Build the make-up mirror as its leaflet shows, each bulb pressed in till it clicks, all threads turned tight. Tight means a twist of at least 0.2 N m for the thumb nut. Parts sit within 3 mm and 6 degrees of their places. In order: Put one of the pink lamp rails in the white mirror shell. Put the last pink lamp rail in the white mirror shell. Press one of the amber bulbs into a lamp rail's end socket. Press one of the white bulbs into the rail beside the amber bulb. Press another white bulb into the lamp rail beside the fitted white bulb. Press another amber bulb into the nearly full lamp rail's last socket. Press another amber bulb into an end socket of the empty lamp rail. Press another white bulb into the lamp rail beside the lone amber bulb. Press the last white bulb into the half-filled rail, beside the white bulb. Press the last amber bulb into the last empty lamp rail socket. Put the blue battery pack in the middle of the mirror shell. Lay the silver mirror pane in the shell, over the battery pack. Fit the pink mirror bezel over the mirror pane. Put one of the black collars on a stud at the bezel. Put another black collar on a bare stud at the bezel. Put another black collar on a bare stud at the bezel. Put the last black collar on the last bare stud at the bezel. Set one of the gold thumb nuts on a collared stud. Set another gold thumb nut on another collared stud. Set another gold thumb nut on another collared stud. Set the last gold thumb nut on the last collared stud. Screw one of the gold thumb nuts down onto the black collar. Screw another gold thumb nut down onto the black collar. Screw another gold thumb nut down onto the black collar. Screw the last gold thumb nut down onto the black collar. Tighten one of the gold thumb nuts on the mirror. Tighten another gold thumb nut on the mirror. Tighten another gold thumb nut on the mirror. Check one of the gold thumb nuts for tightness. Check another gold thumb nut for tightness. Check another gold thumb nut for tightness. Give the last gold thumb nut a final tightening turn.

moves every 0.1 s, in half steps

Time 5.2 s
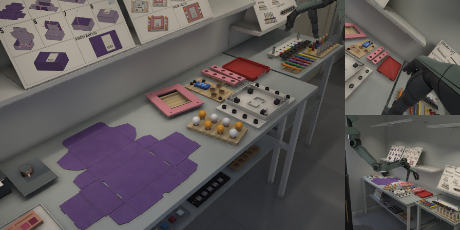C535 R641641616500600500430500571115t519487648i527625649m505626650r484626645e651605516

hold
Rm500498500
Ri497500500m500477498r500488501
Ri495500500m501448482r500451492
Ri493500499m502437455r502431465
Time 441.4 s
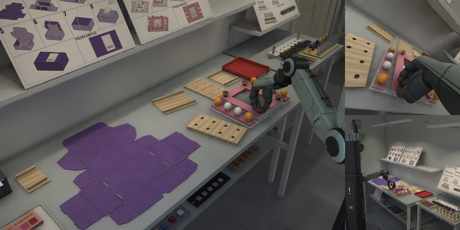C535 R583692537500600499457500590016t519538648i531573649m509573649r487550568e617653430

R498498500502538500500t505529489r500501499
R498498500502538500500
R498500500500538500500
R498500500500538498500
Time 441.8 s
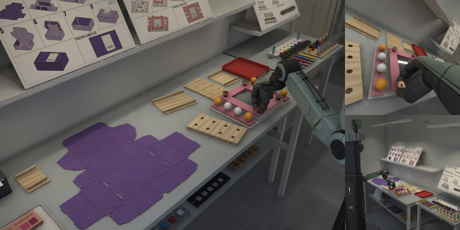C535 R583692537500600500486500599016t519538648i531573650m509573649r486551567e619653428

R498500500500538498500
R498500500500536500500
R498498500500524500500
hold
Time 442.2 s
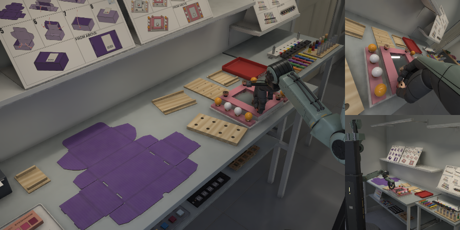C535 R583692537500600501507499600016t519538648i531573650m509573649r486551567e620653429

hold
hold
R498500500498512500500
R498500500498526500500
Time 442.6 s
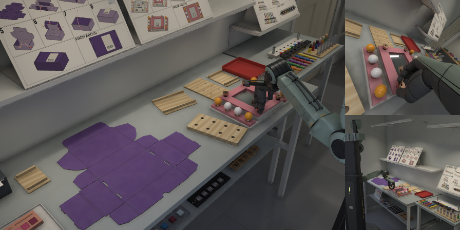C535 R583692537500600500514500599016t519538648i531573650m509573649r486551567e620653430

R498498500500532500500
R498498500500532500500
R498500500500532500500
R498500500500530500500
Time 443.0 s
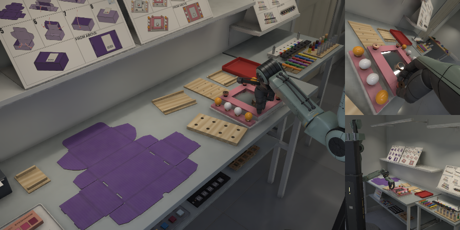C535 R583692537500600501537499593016t519538648i531573650m509573649r486551567e619654434

R498498500498518500500
hold
hold
hold
Rt506528489i497485495m498485493
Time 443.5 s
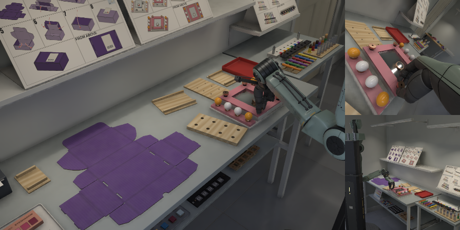C535 R583692537500600500542500591016t519538648i531573650m509574650r486551567e618654436

hold
hold
hold
hold
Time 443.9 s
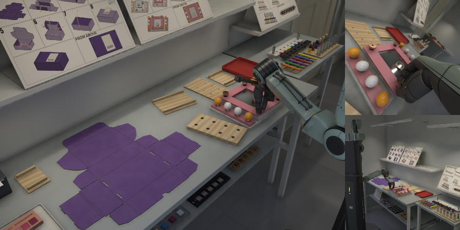C535 R583692537500600500542500591016t521538648i531574650m507573649r486551567e618654436

R498500502500514500500
R498500502500528500500
R498498502500532500500
R498498502498532500500t503528490i497484494m500487494
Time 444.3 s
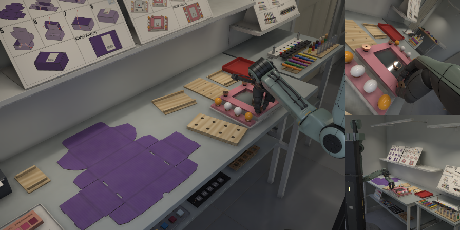C535 R583692537500600501556499583016t521538648i531574650m507572649r486551567e616654439

R498500502498532500500
R498498502500530500500
R498498500500518500500
hold
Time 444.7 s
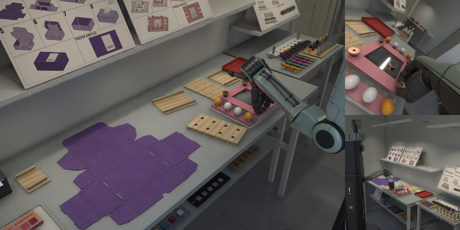C535 R583692537500600501572499570016t520538648i531573650m507573649r486551567e613654444

hold
R500500502498512500500
R500500502498526502500
R498498502500530500500
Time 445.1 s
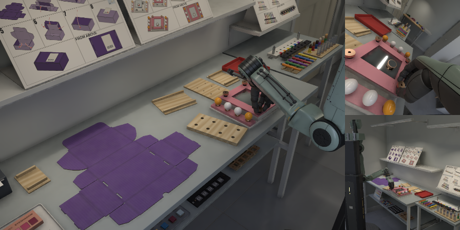C535 R583692537500600500578500562016t520538648i531573650m507573649r486551567e611654447

R498500500500530500500
R498498500498530500500
R498498502498528500500
R498500502500518500500
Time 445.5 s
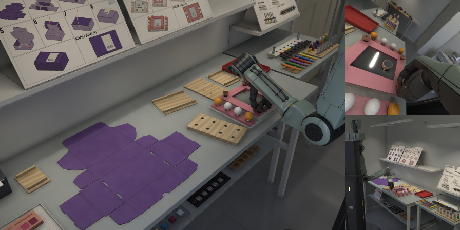C535 R583692537500600500590500544016t520538648i531573650m507573649r486551567e607653452

hold
hold
Rt503522493i498488496m500489496
Rt501507498i499496499m500496499
Rt500499500i500501500m500500499
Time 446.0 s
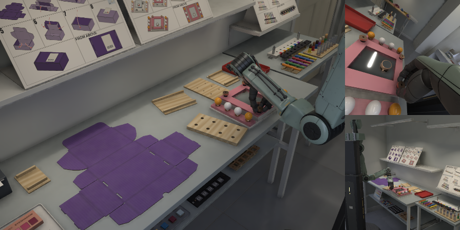C535 R583692537500600500591500541017t519537648i531573650m507573650r486551567e606653453

Rm500500499
Ri500501500m500500499
Rt501500500m500501500
Rt501497500i500503500m500502500
Rt501494500i500506500m500506500r500499504
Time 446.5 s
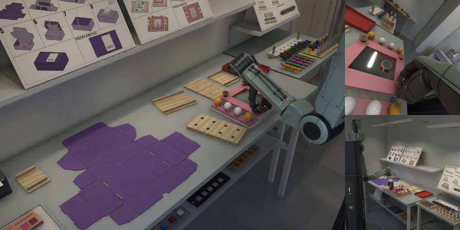C535 R583692537500600500591500541024t520534648i531577650m507577650r486551567e606653453

Rt500495500m501506500r500499506
Rt500498500r500499506
Rm501501500r500499507
Ri499500500r500499506
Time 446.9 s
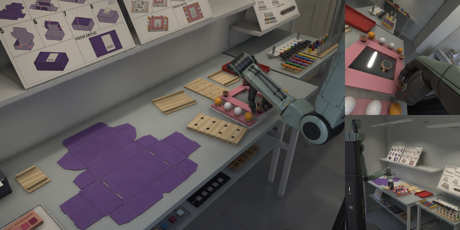C535 R583692537500600500591500541032t520531648i531582650m508582650r487549576e606653453

Rr500499505
hold
hold
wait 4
R500500500500492500500
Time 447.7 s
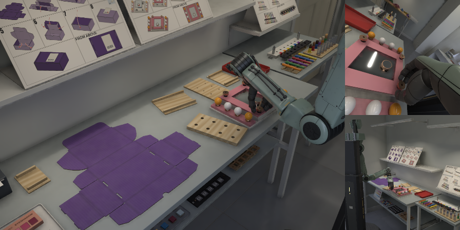C535 R583692537500600500591500541032t520531648i530581650m508582650r487549580e606653453

R500500500500482500500
R500500498500474500500
R502500498500468500500
R502500500500466500500
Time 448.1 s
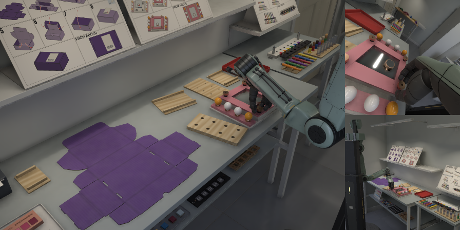C535 R583692537500600500582500557032t520531648i530581650m508582650r487549580e610654449

R500500498500466500500
R500500500500466500500
R502500500502466500500
R502500498502468500500
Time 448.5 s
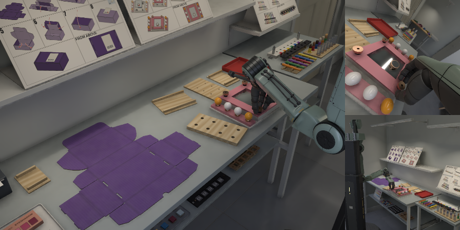C535 R583692537500600500564500577031t520531648i530581650m508582650r487549580e614654442

R500500498500468500500
R500500500500466500500
R500500500502466502500
R500500498502466502500
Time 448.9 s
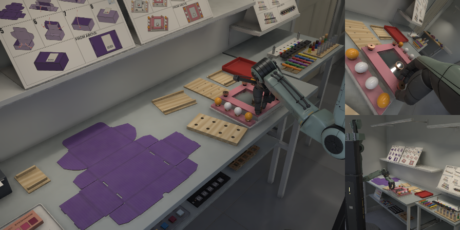C535 R583692537500600500542500591031t520531648i530581650m508582650r487549580e618654437

R502500500500468500500
R502500500500468500500
R500500500502466500500
R500500498502466500500
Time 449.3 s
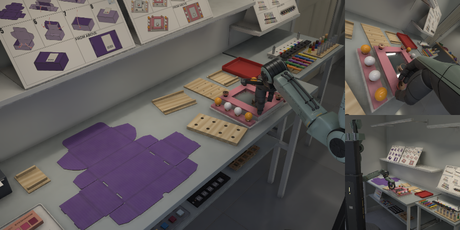C535 R583692537500600500518500598031t520531648i530581650m508582650r487549580e620654432

R500500498500468500500
R500500500500468502500
R502500500500466502500
R502500500500466500500
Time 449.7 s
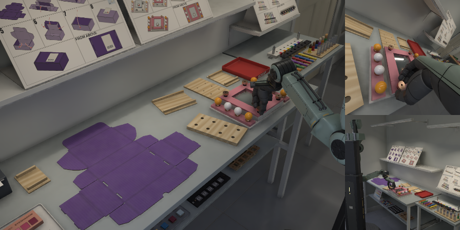C535 R583692537500600500492500600031t520531648i530581650m508582650r487549580e620653429

R500500500500466500500
R500500500500466500500
R500500500502468500500
R500500500500472500500
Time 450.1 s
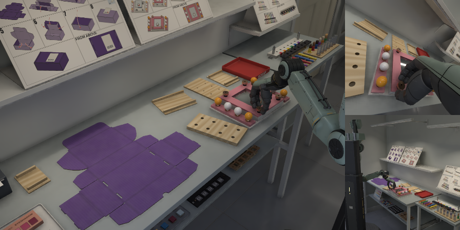C535 R583692537500600500467500594031t520531648i530581650m508582650r487549580e618653429

R502500498500478500500
hold
R500500500
hold
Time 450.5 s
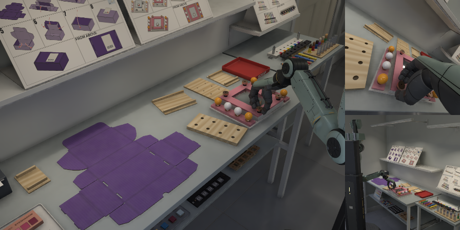C535 R583692537500600500458500591031t520531648i530581650m508582650r487549580e617653429

hold
Ri500498500m500499500
Rt500504500i500495500m500496500
Ri500495500m500496500
R500500500500498500500i500495500m500496500
